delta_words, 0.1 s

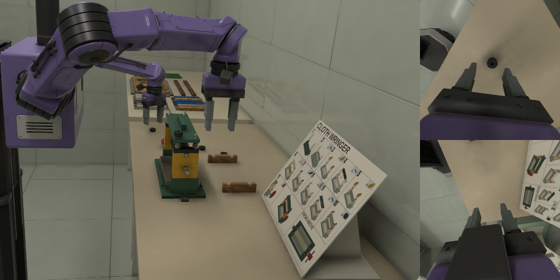R 49 303 1015, 0 100 0, 98 0 19, 46. L -203 553 1833, 0 100 -1, 76 1 65, 59. Base. Camera 605, 3 32 95, 100 -8 0

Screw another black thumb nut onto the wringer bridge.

R right 0 tipaway 0 L left 2 down 4 away 7 tipaway 0 B500500500
